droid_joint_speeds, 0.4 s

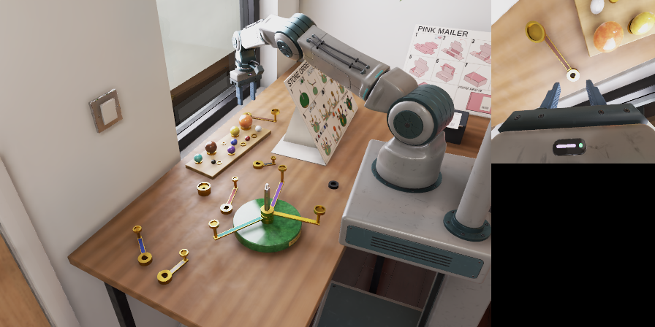R joints 20 70 -30 48 30 67 -16, 656 -363 77, 0 0 -100, 46 89 0, 50. Torso joints 610. Base. Camera 79 883 758, 35 -74 -58, -91 -41 -3

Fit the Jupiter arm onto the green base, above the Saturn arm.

[-0.01, 0.13, -0.04, -0.03, 0.09, -0.08, -0.02, 0.54, 0.001, 0.000, 0.000, 0.000]
